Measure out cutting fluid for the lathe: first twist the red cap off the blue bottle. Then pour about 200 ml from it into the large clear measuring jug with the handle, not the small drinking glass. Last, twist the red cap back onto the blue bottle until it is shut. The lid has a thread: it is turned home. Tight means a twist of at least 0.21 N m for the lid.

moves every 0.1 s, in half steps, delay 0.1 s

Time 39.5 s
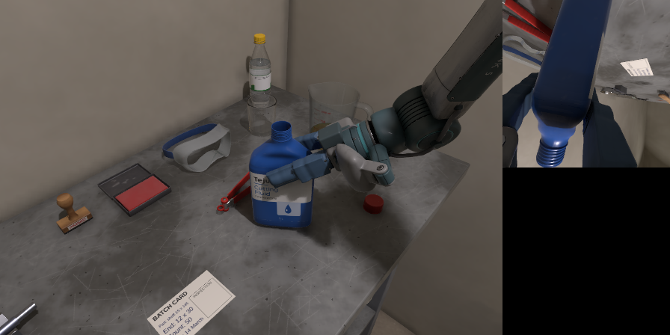C539 R502603366414550509489498401063e574487317

hold
hold
R500498497
R500502497
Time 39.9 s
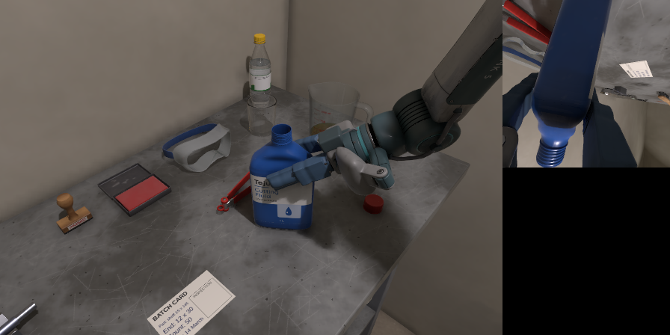C539 R502604365414550509489499401063e574487317

R500502497
R502500497
hold
hold
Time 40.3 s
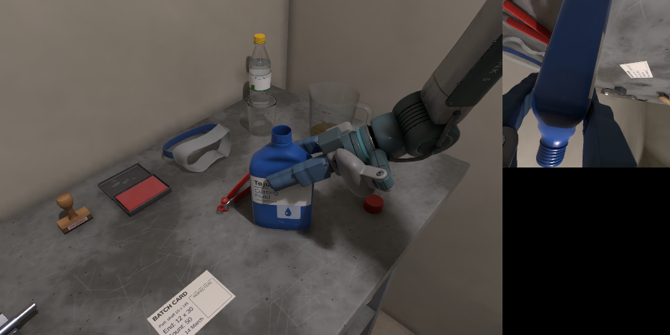C539 R502604365414550509489499401063e574488318

hold
R497502498501500498526
hold
hold
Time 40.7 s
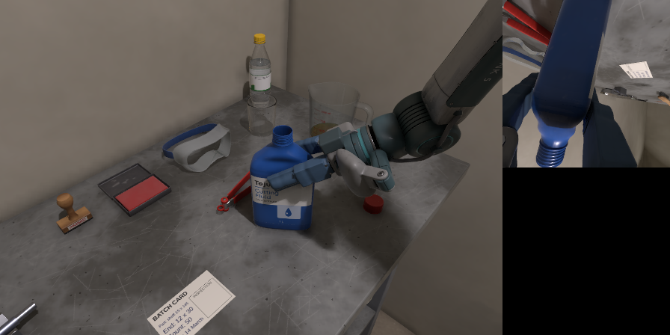C539 R502604365414550509489499401063e574488318

R500500497500500500500
hold
hold
hold
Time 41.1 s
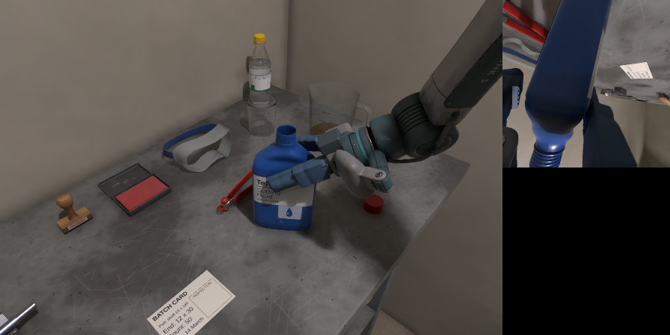C539 R502605365414550509489499401090e574488318

R500498497
hold
hold
hold
